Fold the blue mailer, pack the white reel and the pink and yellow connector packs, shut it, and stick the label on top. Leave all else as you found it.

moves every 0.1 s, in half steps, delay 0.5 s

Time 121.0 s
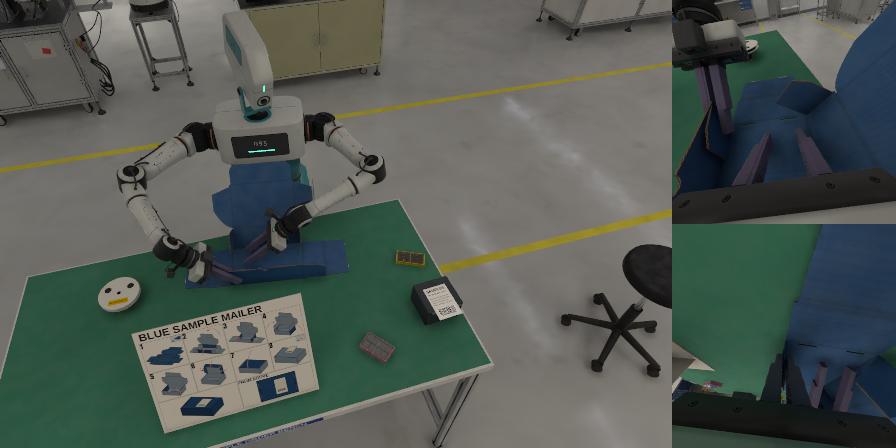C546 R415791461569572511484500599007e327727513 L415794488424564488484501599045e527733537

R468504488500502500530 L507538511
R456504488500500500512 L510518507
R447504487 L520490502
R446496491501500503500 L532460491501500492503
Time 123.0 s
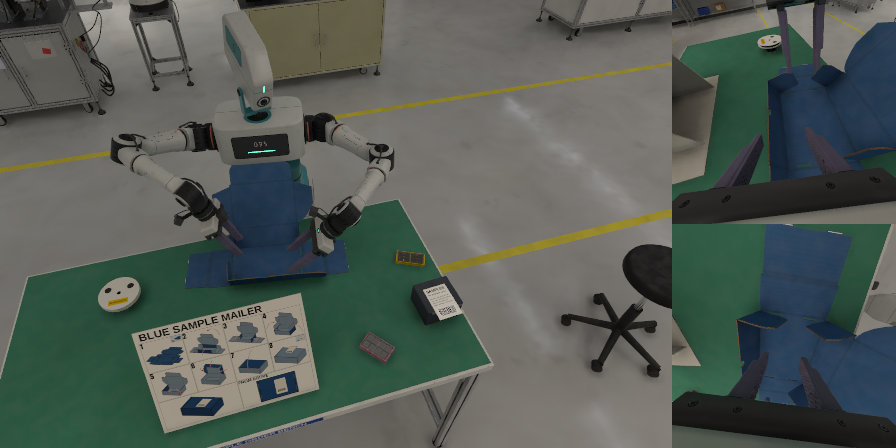C546 R418769479538592506486500599056e330700519 L460772466429570490486500599076e534726543

R520570504 L525564495499500497500
R514562502 L516558503
R508548501 L508536502
R503536499
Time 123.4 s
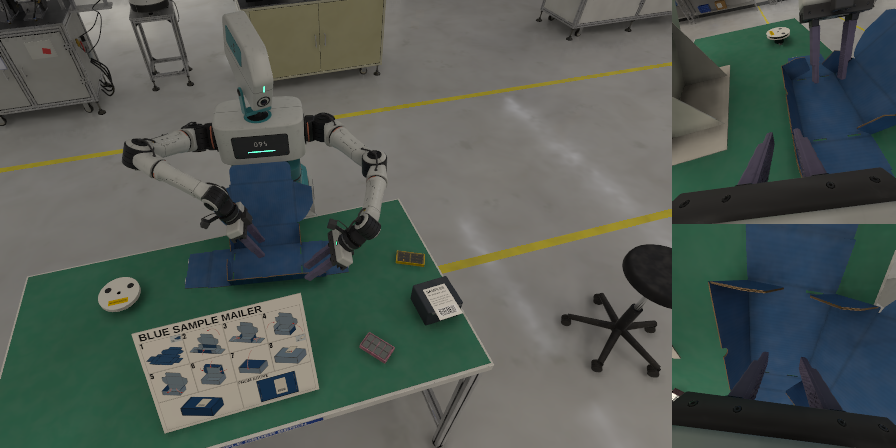C546 R433779484538592506486500599056e341701514 L474775456430571490485499599036e528728538

R498528499 L499504502
R498536499 L500504500
R498538499
hold
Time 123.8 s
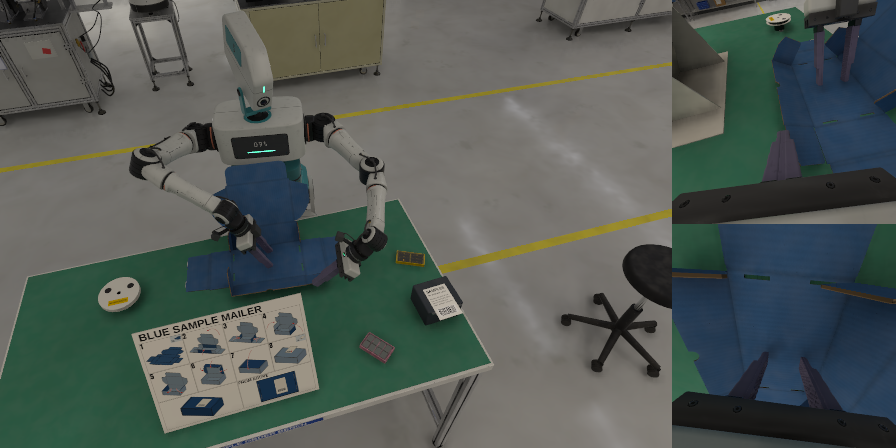C546 R437794485539592506486500599056e346707510 L479787455431571490486500599000e526734536

hold
L501512517501496498510
L499518537501492498525
L497522549504492501500e559494552
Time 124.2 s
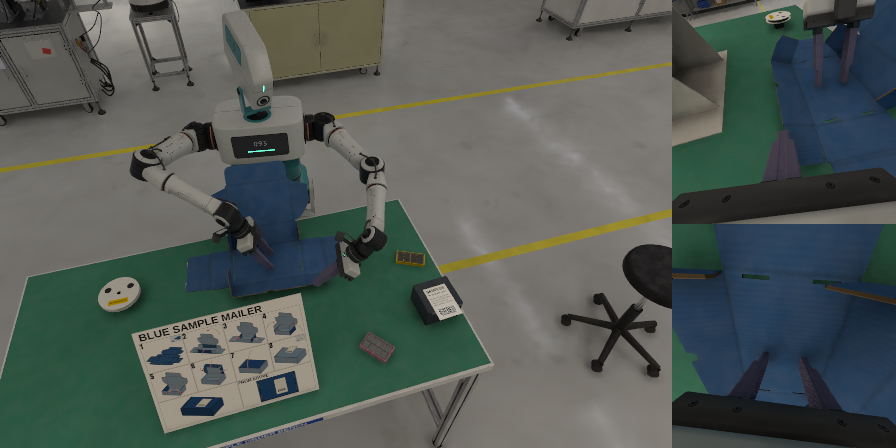C546 R437795485540591505486500599056e346709510 L479787455431572489486501599000e526735537

L487528561508496502540
L485512546502496501539
L478506541502500501522
L460504521
L443504501
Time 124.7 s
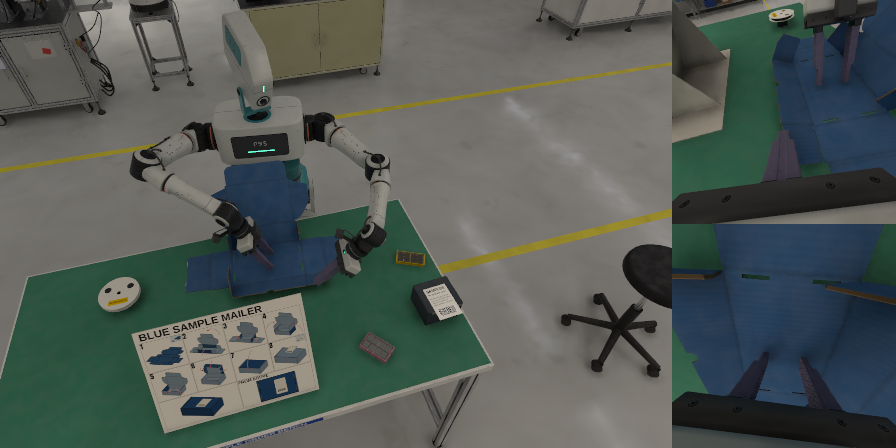C546 R437795485540592506485500599056e346709509 L480787457432572484481503598000e533734542

L432502489
L437502486502500501477
R501504496500500500500 L507504498500500500500
hold
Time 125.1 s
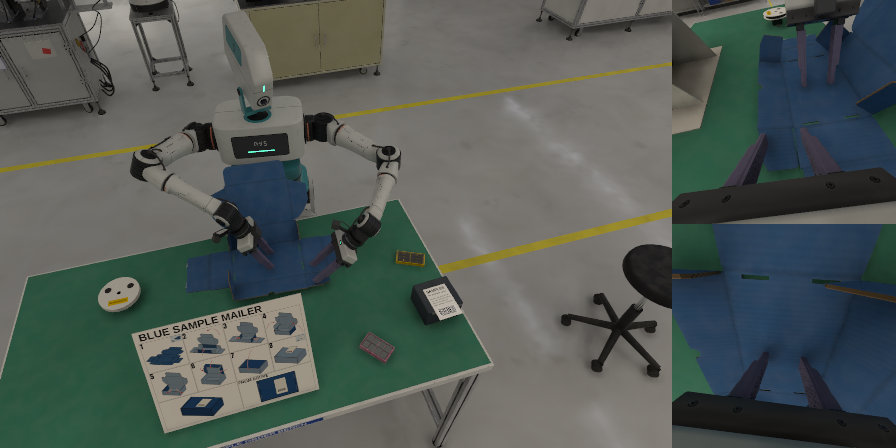C546 R437795485540592506485500599056e346709510 L476790469432572484478501598060e542733551

hold
hold
hold
hold
